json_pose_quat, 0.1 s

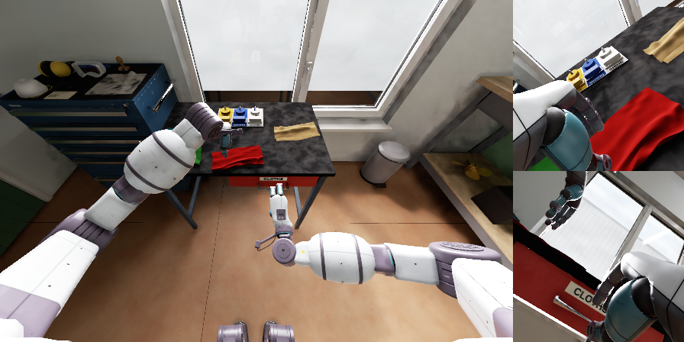R 590 -82 743, 82 -1 -57, 57 1 82, 28, tips 21 34 153, 30 82 155, 6 82 154. L 735 132 889, 0 1 -100, -100 0 0, 40, tips 21 -28 153, 30 -88 155, 6 -88 155. Base. Head 0 52. Camera 199 0 1417, 62 0 -79, 0 -100 0
{"right": {"position": [0.590, -0.082, 0.743], "rotation": [0.332, 0.626, 0.628, 0.322], "gripper": 0.028, "thumb": [0.021, 0.034, 0.153], "index": [0.030, 0.082, 0.155], "middle": [0.006, 0.082, 0.154]}, "left": {"position": [0.735, 0.132, 0.889], "rotation": [0.001, -0.707, 0.707, 0.003], "gripper": 0.040, "thumb": [0.021, -0.028, 0.153], "index": [0.030, -0.088, 0.155], "middle": [0.006, -0.088, 0.155]}, "base": [0.000, 0.000, 0.000], "head": [0.000, 0.907]}

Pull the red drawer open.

{"right": {"position": [0.593, -0.082, 0.741], "middle": [0.006, 0.082, 0.155]}, "left": {"thumb": [0.021, -0.028, 0.154]}}
